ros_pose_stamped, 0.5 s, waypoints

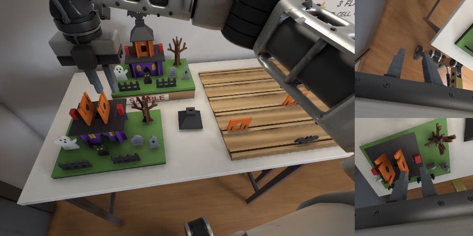R 454 50 189, 1 0 -100, -22 -98 -1, 24. L 329 402 167, 0 -1 -100, 17 -98 1, 34. Base. Head -17 50. Camera 114 -22 438, 61 -19 -77, -29 -96 0
right_pose: {position: {x: 0.4538, y: 0.0500, z: 0.1887}, orientation: {x: -0.994, y: 0.109, z: -0.003, w: 0.002}}
right_gripper: {position: 0.0240}
left_pose: {position: {x: 0.3293, y: 0.4017, z: 0.1669}, orientation: {x: 0.996, y: 0.087, z: -0.001, w: 0.003}}
left_gripper: {position: 0.0342}
base: {forward: 0.0000, left: 0.0000, turn_left: 0.000}
head: {pan: -0.296, tilt: 0.874}

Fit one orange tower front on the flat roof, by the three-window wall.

right_pose: {position: {x: 0.4162, y: -0.0777, z: 0.1833}, orientation: {x: -0.923, y: 0.384, z: 0.000, w: 0.001}}
left_pose: {position: {x: 0.3293, y: 0.4017, z: 0.1670}, orientation: {x: 0.996, y: 0.087, z: -0.001, w: 0.003}}
